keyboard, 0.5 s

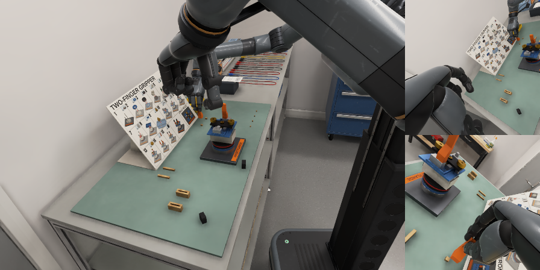R -64 545 1051, -2 100 -4, -34 -4 -94, 2, tips 17 37 123, 24 55 125, 6 54 124, -13 40 58. L -30 197 400, 0 100 0, 65 0 -76, 32, tips 17 -13 109, 27 -79 110, 6 -44 75, -13 -40 67. Base. Camera 660, -5 55 83, 100 9 0

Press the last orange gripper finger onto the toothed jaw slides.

R> r1 x2 ring 0 1 -1
